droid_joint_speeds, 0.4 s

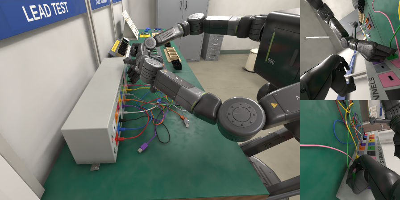R joints 94 48 -104 73 129 -34 -102, 652 -257 31, 60 -3 -80, 0 100 -4, 0, tips 18 42 106, 19 52 108, 7 45 63, -10 43 56, -22 41 51. L joints 71 4 -62 63 -48 22 30, 649 -189 198, 81 -57 -9, 54 81 -24, 11, tips 17 -29 106, 17 -66 108, 6 -43 75, -10 -40 66, -21 -39 60. Torso joints 221. Base. Camera 569 512 431, -2 -83 -56, -100 4 -2

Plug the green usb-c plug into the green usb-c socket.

[0.01, 0.04, -0.01, 0.07, -0.03, 0.03, 0.03, 0.91, -0.011, -0.077, 0.042, -0.017, 0.080, 0.043, -0.003, -0.002, 0.019, 0.000, -0.004, 0.017, 0.001, -0.004, 0.017, 0.91, 0.40, -1.46, 0.74, 0.31, -1.22, 1.10, 0.87, 0.000, 0.000, 0.000, 0.000, 0.000, 0.000, 0.000, 0.000, 0.000, 0.000, 0.000, 0.000, 0.000, 0.000, 0.000, 0.000, 0.001, 0.000, 0.002]
